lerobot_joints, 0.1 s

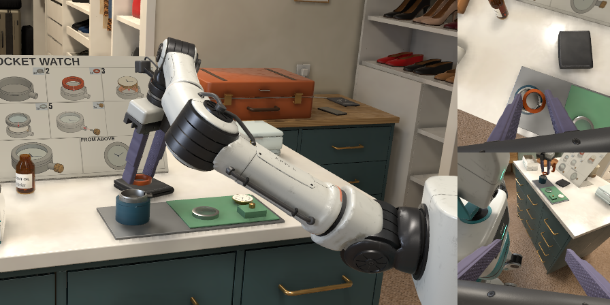R joints 127 63 -66 101 -28 93 -18, 274 -154 290, -2 75 -66, 100 0 -3, 128. L joints 29 123 -23 87 -74 86 42, 311 670 100, 18 28 -94, 85 -53 0, 45. Torso joints 203. Base. Camera -938 374 527, 96 9 -28, 12 -99 7
{"right_j1.pos": 126.8, "right_j2.pos": 62.5, "right_j3.pos": -65.8, "right_j4.pos": 101.2, "right_j5.pos": -27.9, "right_j6.pos": 93.3, "right_j7.pos": -17.7, "right_grip.pos": 100, "left_j1.pos": 29.3, "left_j2.pos": 123.3, "left_j3.pos": -23.2, "left_j4.pos": 87.4, "left_j5.pos": -74.5, "left_j6.pos": 86.0, "left_j7.pos": 42.4, "left_grip.pos": 35, "t1.pos": 202.8, "forward.pos": 0.0, "left.pos": 0.0, "turn_left.pos": 0.0}

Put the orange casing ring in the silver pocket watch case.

{"right_j1.pos": 126.8, "right_j2.pos": 62.5, "right_j3.pos": -65.9, "right_j4.pos": 101.1, "right_j5.pos": -28.0, "right_j6.pos": 93.3, "right_j7.pos": -17.7, "right_grip.pos": 100, "left_j1.pos": 32.3, "left_j2.pos": 123.4, "left_j3.pos": -27.5, "left_j4.pos": 88.7, "left_j5.pos": -75.7, "left_j6.pos": 84.5, "left_j7.pos": 42.1, "left_grip.pos": 31, "t1.pos": 202.8, "forward.pos": 0.0, "left.pos": 0.0, "turn_left.pos": 0.0}
